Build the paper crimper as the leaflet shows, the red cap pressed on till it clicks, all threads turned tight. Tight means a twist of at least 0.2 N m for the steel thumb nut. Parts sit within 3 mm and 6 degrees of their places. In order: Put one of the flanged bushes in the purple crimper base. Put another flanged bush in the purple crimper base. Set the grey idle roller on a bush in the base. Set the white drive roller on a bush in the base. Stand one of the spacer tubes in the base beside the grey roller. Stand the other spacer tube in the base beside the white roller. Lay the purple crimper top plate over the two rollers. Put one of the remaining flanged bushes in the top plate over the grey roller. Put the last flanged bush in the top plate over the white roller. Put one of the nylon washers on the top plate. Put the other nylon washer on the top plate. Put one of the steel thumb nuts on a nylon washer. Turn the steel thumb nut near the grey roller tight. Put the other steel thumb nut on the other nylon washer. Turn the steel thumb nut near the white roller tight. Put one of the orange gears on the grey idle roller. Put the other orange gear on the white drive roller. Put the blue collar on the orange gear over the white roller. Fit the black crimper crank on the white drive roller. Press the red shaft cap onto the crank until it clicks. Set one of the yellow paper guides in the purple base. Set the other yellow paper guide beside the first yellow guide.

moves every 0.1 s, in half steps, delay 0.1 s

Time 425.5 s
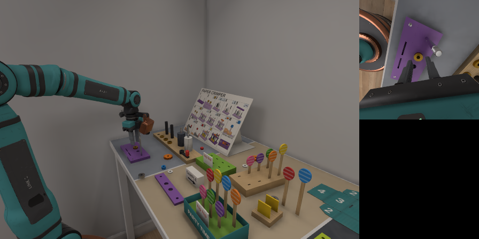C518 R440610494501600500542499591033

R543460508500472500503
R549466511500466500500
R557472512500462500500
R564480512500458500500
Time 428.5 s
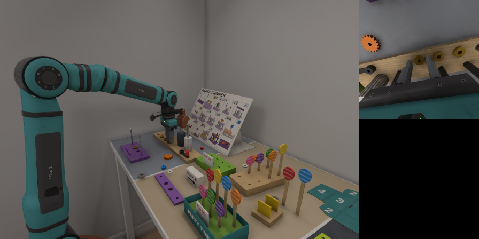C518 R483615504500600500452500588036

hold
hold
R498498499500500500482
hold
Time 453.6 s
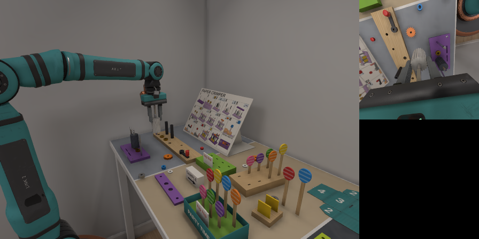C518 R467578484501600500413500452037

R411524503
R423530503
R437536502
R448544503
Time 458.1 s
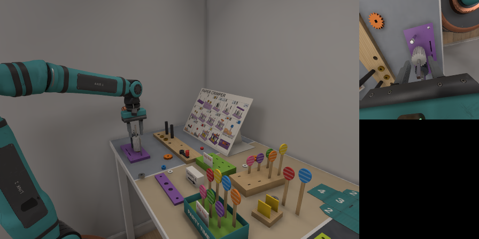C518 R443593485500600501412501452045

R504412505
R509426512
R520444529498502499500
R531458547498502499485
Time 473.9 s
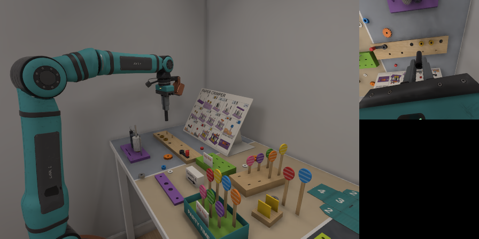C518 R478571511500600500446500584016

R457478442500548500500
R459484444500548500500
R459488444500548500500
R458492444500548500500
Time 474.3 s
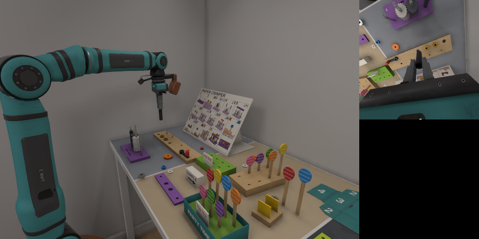C518 R472568502500600500471500596016

R457496443500548500500
R456498441500548500500
R455498440500548500500
R453498438500548500500
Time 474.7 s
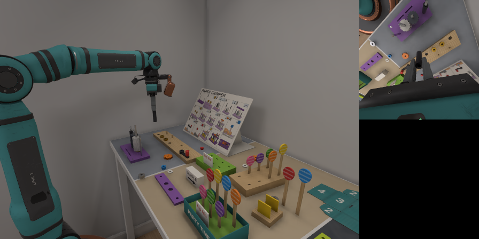C518 R465567493500600500499500600016

R451500437500548500500
R450504432500548500500
R448506429500546500500
R451516433500540500500
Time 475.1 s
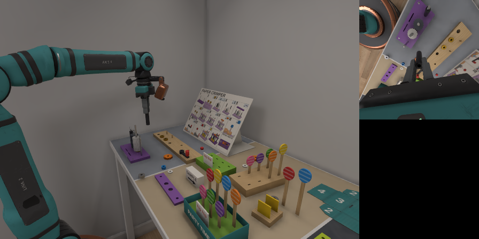C518 R457568483500600500526500597016

R457522442498534501500
R471526462498522501500
R482524477
R491518491
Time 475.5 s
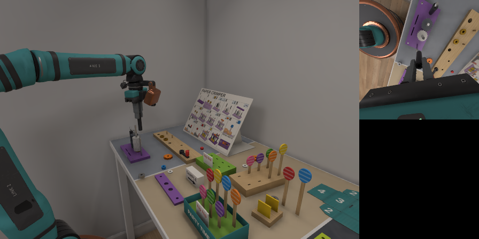C518 R450571474500600500543500590016

R496510495
hold
R498502496
hold
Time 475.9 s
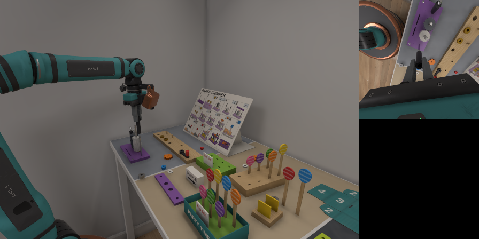C518 R450574473500600500544500590016

hold
hold
R499506498
R500514500
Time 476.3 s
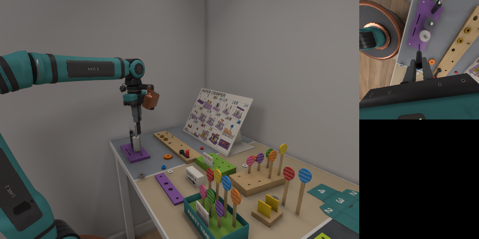C518 R450574473500600500544500590016

R500522500503500501500
R500526500
R499536498
R499548498
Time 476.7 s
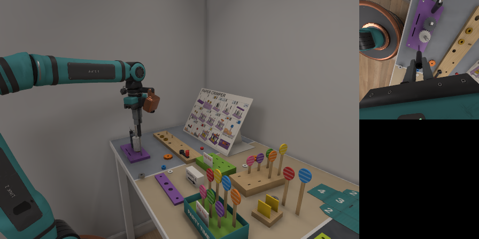C518 R450579473500600501544500590016

R499560498
R499568498
R499574498
R499574498
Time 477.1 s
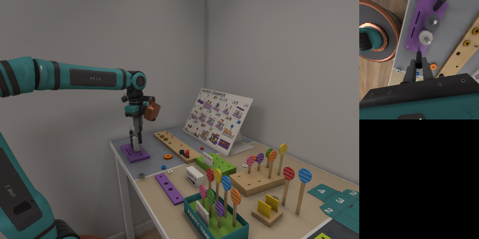C518 R450588473500600501544500590016

R499568498
R497560499
R497546499
R497532499
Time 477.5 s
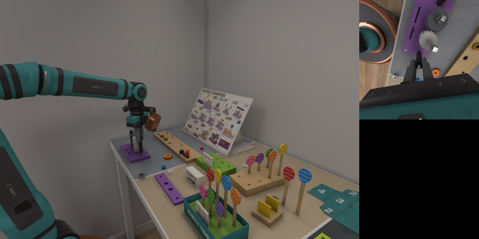C518 R450600473500600501544500590016

R499518498
hold
hold
hold
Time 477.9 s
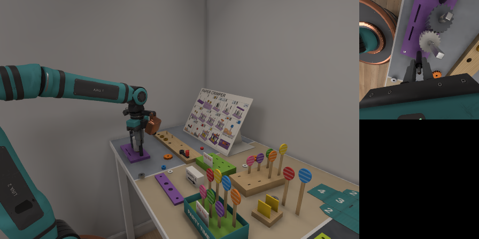C518 R450603473500600501544500590016

R499498498500500500510
R499498498500500500508
hold
hold
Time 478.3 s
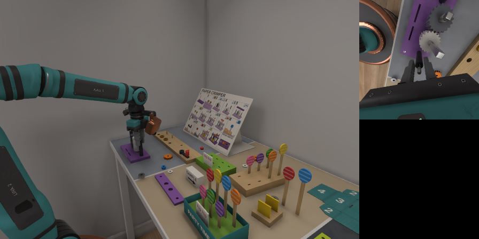C518 R450603473500600501544500590024

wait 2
R500486500
R500470500
R499448498
R498432496
R500428496500502500500
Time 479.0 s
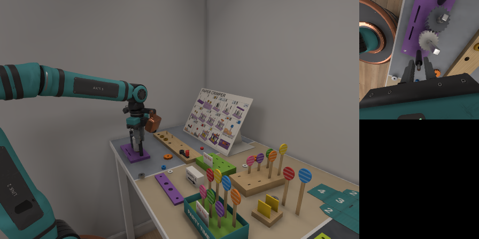C518 R450598473500600501544500590024

R505436488
R515450471500506500500
R526462449500512500528
R540474424500518500500
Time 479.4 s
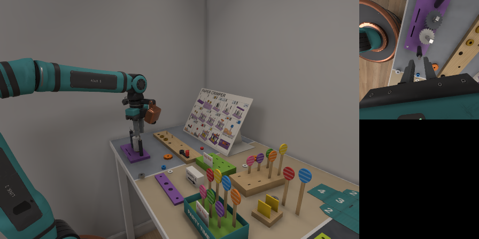C518 R452588471500600501546500589024

R554484406499524498500
R561492392499530498500
R566496385499534498500
R565498382499536498500
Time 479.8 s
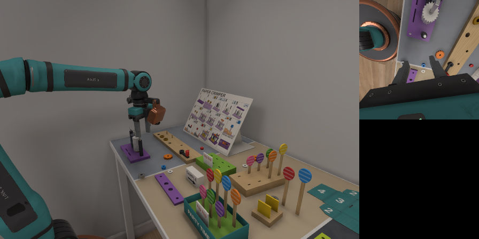C518 R460585456500600501558499582052

R566500384499538498500
R562502389497536500500
R557506396497534500500
R553512406497530500500
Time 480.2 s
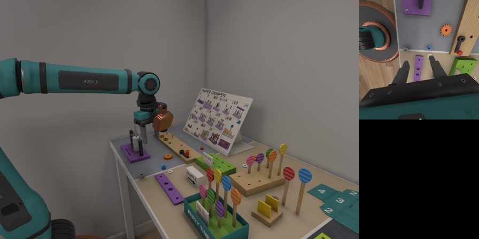C518 R471585437500600501573499568052

R547518414499528499500
R543524422498524499500
R539530429498522499500
R534536438498520499500
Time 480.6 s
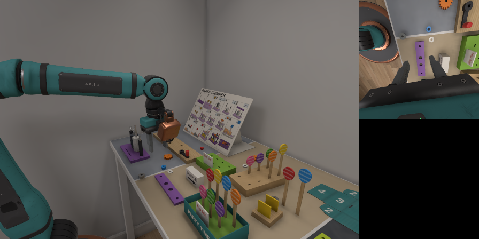C518 R478588425500600501582500557052

R531540446498518499500
R524546454498514499500
R519554463498512499500
R513560473500508500500
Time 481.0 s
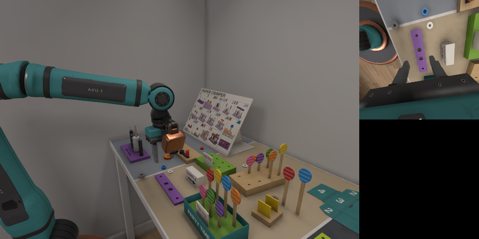C518 R484594416500600500588500548052

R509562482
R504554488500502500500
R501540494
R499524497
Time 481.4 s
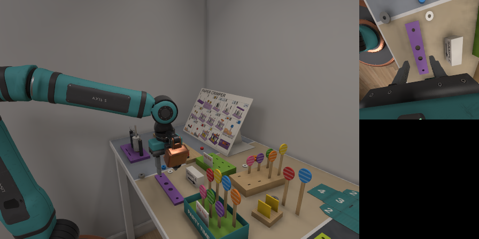C518 R486605412500600500589500545052

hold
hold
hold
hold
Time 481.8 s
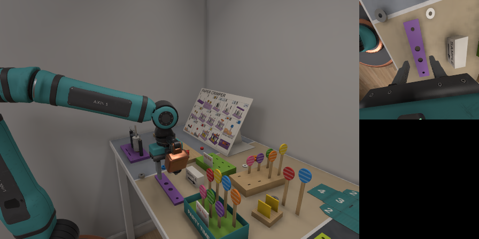C518 R486608412500600500589500545052

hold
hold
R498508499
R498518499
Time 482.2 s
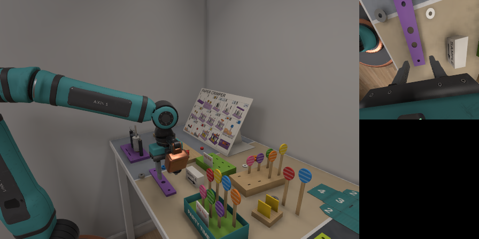C518 R486608412500600500589500545052

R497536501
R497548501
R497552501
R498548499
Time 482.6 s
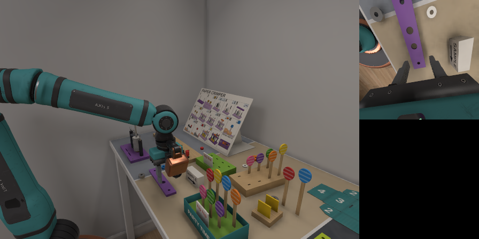C518 R486613412500600500589500545052

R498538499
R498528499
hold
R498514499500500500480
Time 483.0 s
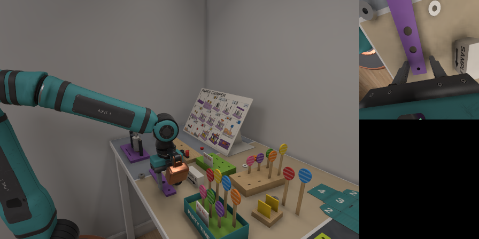C518 R486619412500600500589500545052

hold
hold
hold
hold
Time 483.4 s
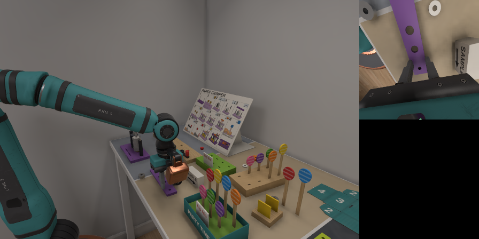C518 R486619412500600500589500545031

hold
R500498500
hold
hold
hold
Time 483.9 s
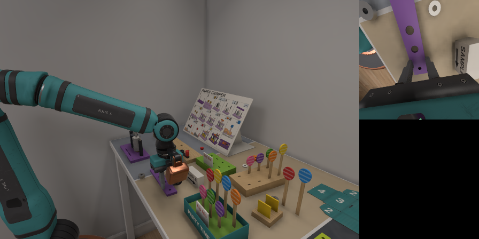C518 R486619412500600500589500545032

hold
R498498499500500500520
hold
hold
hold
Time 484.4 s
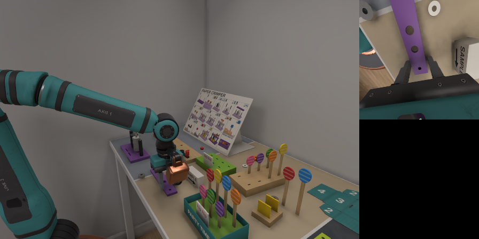C518 R486619412500600500589500545052

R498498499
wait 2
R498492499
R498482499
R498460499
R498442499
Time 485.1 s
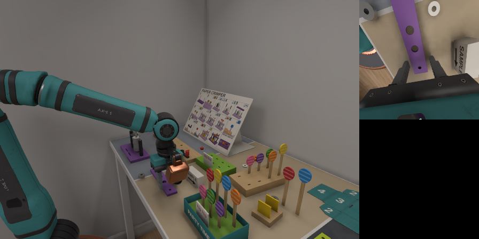C518 R486617412500600500589500545052

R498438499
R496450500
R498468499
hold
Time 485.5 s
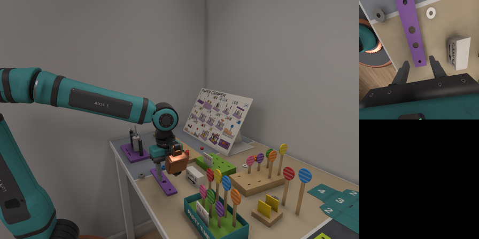C518 R486608412500600500589500545052

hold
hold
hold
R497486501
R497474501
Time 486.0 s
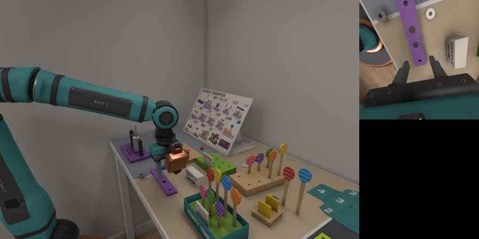C518 R486608412500600500589500545052

R494466508
R489468517
R482476531
R476486539500502500500
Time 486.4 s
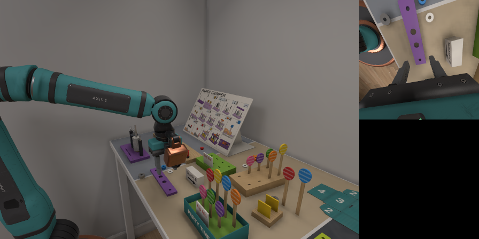C518 R485603415500600500589500545052

R474494543
R475502541
R478512536
R481520529
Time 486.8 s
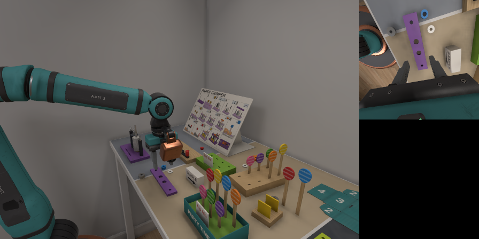C518 R481603421500600500590500544052

R487526518
R493526510
R496518503
R497510501
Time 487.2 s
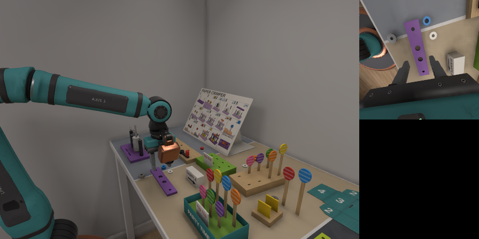C518 R479607424500600500590500544052

R498502499
hold
hold
R498508499
R498518499
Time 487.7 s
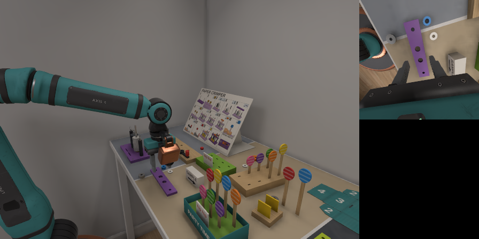C518 R479608424500600500590500544052

R498536499
R498546499
R498552499
R498550499
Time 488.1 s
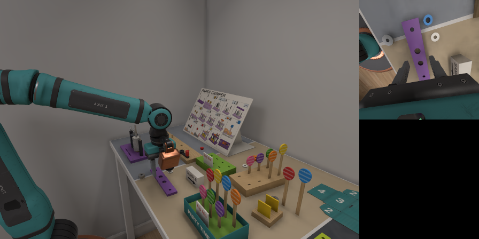C518 R479614424500600500590500544052

R498540499
R498528499
R498516499
hold
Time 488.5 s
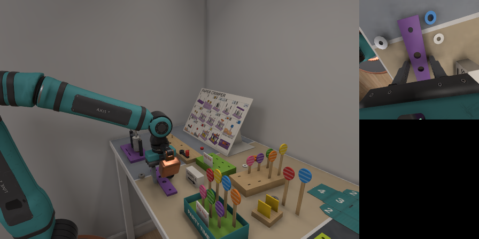C518 R479621424500600500590500544052

hold
R498498499501502498480
hold
hold
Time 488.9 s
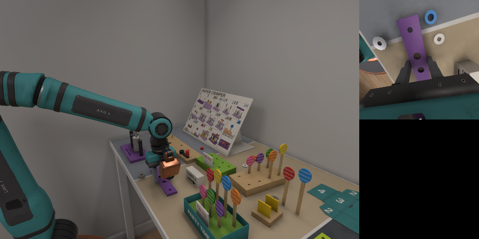C518 R479621424500600500590500544039

R498498499500500500500
hold
R500498500500500500492
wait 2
R498484499
R498466499
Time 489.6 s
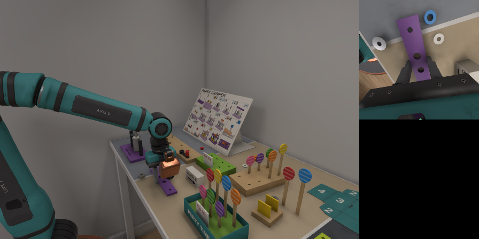C518 R479621424500600500590500544039

R497440501
R496420503
R495406506
R491398509
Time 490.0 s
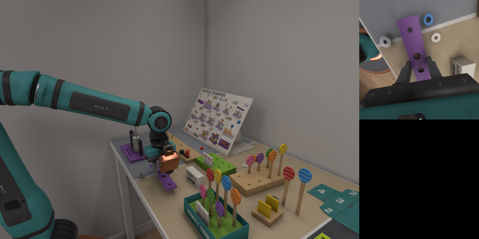C518 R479614424500600500590500544039

R489398514
R486402520500498500500
R483410525
R481416531
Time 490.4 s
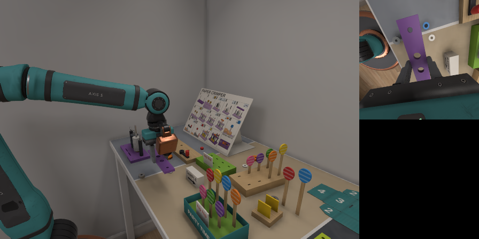C518 R478596427501600500590500544039

R477424533
R474430539
R472438544502498501500
R469444549
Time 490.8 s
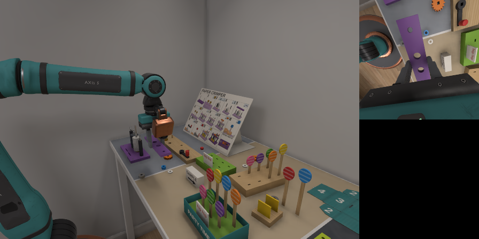C518 R475585432501600500590499544039

R466450555
R463458560500498500500
R460464565
R458472570
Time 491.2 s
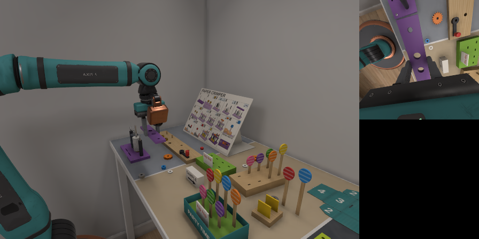C518 R469576442501600500589500545039

R455478576502498501500
R450486580
R444492592
R437496605502498501500
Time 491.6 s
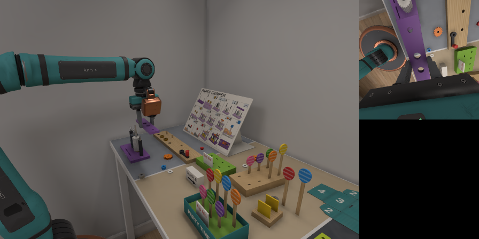C518 R462573453501600500589499546039

R432496613
R430498617502496501500
R431504615
R434512608
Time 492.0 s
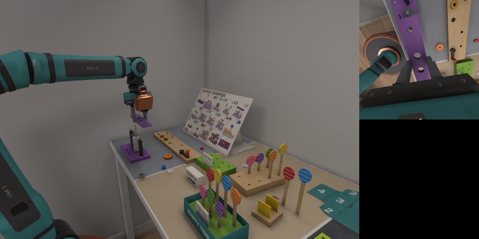C518 R451572473501600500588499547039

R444522590
R457530570
R473530542
R486528522
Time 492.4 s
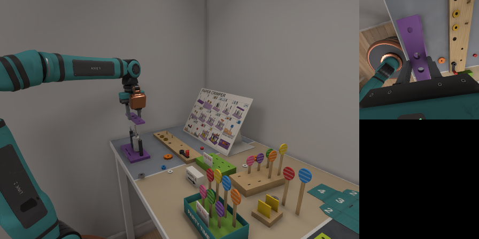C518 R442576488501600500588500548039

R493518508
R497512501
hold
hold
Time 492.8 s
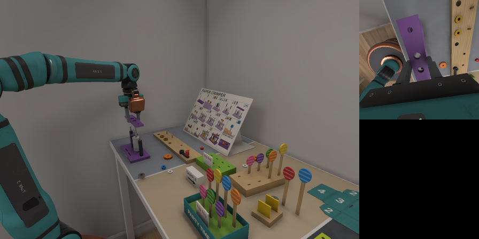C518 R441580490500600500588500548039

hold
R498498499
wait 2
R498506499497498501500
R498516499
R500526500497498501500
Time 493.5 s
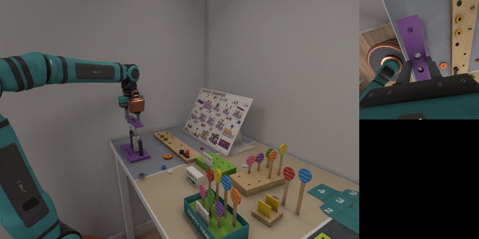C518 R441580490500600500588500548039

R499530497
R499536497
R499542497
R499542497
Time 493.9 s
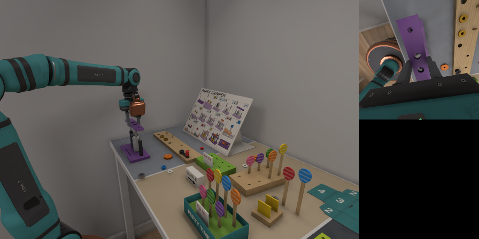C518 R441586490500600499587501549039

R500536500
R499528497
R498524499
hold
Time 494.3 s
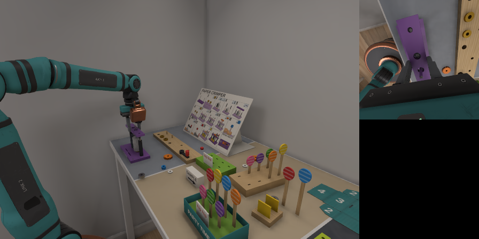C518 R441592490500600499587501549039

hold
hold
hold
R499500497499500502500
R501500498496500507500
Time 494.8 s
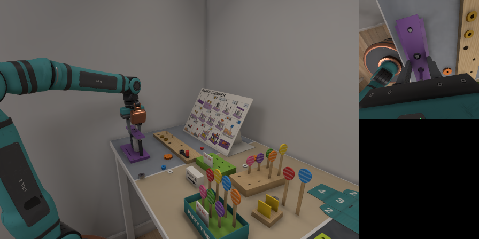C518 R441594490500600499587501549039

R501502498496500511500
R502504501496500511500
R500504500496500507500
R500506500498500503500
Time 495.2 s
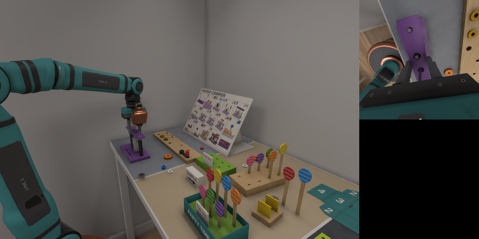C518 R441595490494600496587507549039

R501506498500500500500
R501508498503500495500
R499508497505500491500
R498510499506500490500
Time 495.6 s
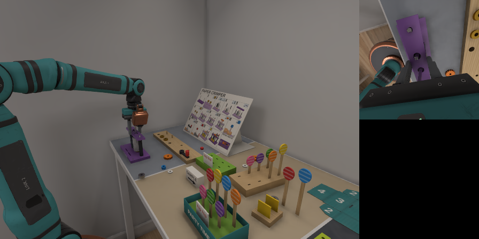C518 R441596490494600496587508548039

R498508499505500491500
R498504499504500493500
hold
R499500497
